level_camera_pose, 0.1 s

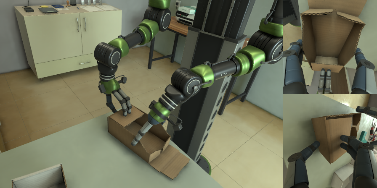R -36 518 628, 46 79 -40, 59 -61 -53, 53, tips 0 -36 146, 12 35 146, -12 35 147. L 70 518 532, -24 95 21, -63 1 -77, 126, tips 0 74 145, 12 -74 146, -12 -75 147. Base. Camera 592, 5 56 83, 100 -9 0
R491629407546579460559439447053t500500500i500500500m500500500 L518630383476595521437501423126t500500500i500500500m500500500 B500500500

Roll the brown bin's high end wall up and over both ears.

R491632407534589470567455441053m500499500 L517629383476595521436501423126t500499500m500501501
